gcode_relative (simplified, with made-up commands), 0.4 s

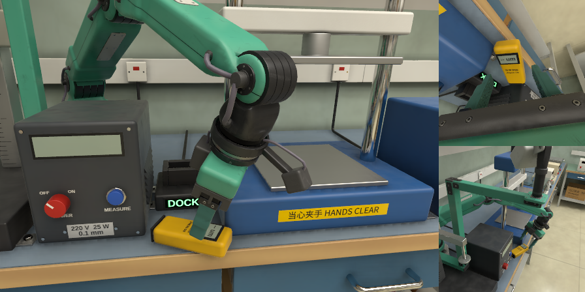R 279 -451 74, -22 36 -90, -43 -87 -24, 68. Camera 240 -832 299, 14 94 -31, 99 -14 1

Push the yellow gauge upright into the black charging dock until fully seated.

G91 G1 X-3.8 Y7.1 Z-16.3
